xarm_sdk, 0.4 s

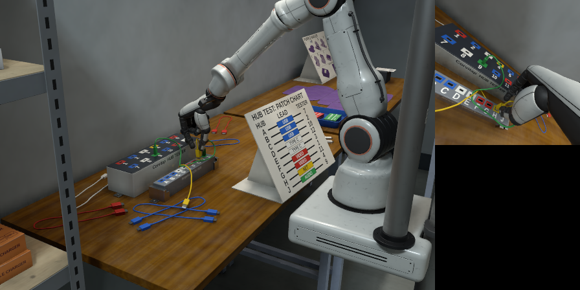R 653 -103 980, -2 -11 -99, 100 -8 -1, 5, tips 22 48 176, 22 87 178, 9 62 106, -14 57 93, -30 56 84. Base. Camera -219 1150 1560, 50 -79 -36, -84 -54 1
arm.set_servo_cartesian([653.4, -102.8, 979.6, -179.1, 6.3, 85.3])
arm.set_gripper_position(33)
arm.move_thumb(21.6, 47.8, 176.3)
arm.move_index(22.2, 87.2, 177.6)
arm.move_middle(8.7, 61.6, 105.9)
arm.move_ring(-14.1, 57.4, 93.4)
arm.move_little(-30.1, 55.8, 84.4)
base.move(0.0, 0.0, 0.0)

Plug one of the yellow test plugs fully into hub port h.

arm.set_servo_cartesian([653.6, -102.5, 980.9, -179.2, 6.3, 85.3])
arm.set_gripper_position(30)
arm.move_thumb(21.6, 46.8, 176.3)
arm.move_index(23.2, 84.2, 177.7)
arm.move_middle(8.6, 61.3, 105.7)
arm.move_ring(-14.1, 57.4, 92.9)
arm.move_little(-30.2, 55.9, 84.3)
base.move(0.0, -0.2, 0.0)
